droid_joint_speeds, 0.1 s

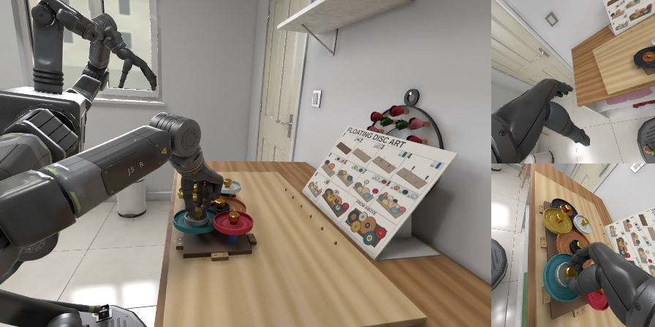R joints 136 102 -116 132 99 -69 -9, 336 -333 87, -1 0 -100, 76 64 -1, 18, tips 15 31 124, 24 64 125, 6 64 125, -10 41 57, -22 41 51. L joints 148 65 -73 124 -66 110 -115, 279 248 348, 0 0 -100, -100 0 0, 96, tips 15 12 123, 21 -106 124, 4 -106 125, -13 -107 122, -28 -104 102. Torso joints 218. Base. Camera 158 -883 372, 46 84 -27, 89 -46 7

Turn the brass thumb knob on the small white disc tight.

[-0.23, -0.10, 0.23, 0.58, -1.21, -0.36, 2.43, 0.96, 0.000, 0.000, 0.000, 0.000, 0.000, 0.000, 0.000, 0.000, 0.000, 0.004, 0.017, -0.007, 0.000, 0.000, 0.000, 0.00, 0.00, 0.00, 0.00, 0.00, 0.00, 0.00, 0.00, 0.000, 0.000, 0.000, 0.000, 0.000, 0.000, 0.000, 0.000, 0.000, 0.000, 0.000, 0.000, 0.000, 0.000, 0.000, 0.000, 0.000, 0.000, 0.00]
